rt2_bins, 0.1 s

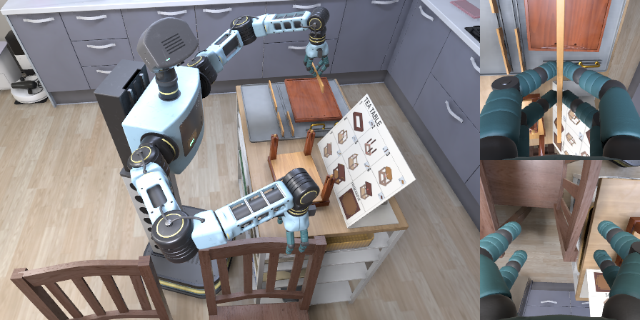R 496 -280 221, 0 0 -100, -40 92 0, 79, tips 19 -48 131, 19 47 131, -19 48 131, -19 -48 132. L 486 458 271, 12 4 -99, 92 36 13, 0, tips 19 8 130, 19 -8 130, -19 -8 130, -19 8 130. Base. Camera 475 -772 1076, -16 64 -75, 97 24 0

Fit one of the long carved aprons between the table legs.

0 128 128 128 128 128 128 73 128 128 128 128 128 128 128 128 128 128 128 128 138 107 128 126 131 128 255 128 128 128 128 128 128 128 128 128 128 128 128 128 128 128
